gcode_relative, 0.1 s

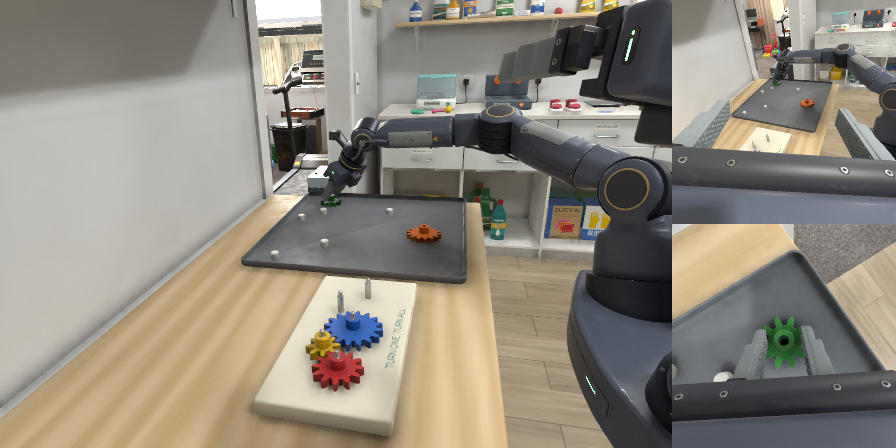R 701 -551 34, 52 -29 -81, -48 -88 0, 35. L 289 241 392, 38 -92 -13, -92 -35 -20, 110. Camera 389 637 424, 23 -90 -36, -97 -23 -4

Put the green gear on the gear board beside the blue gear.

T1 G91 G1 X0.0 Y0.0 Z0.0 A0.0 B0.0 C0.0 S0.0
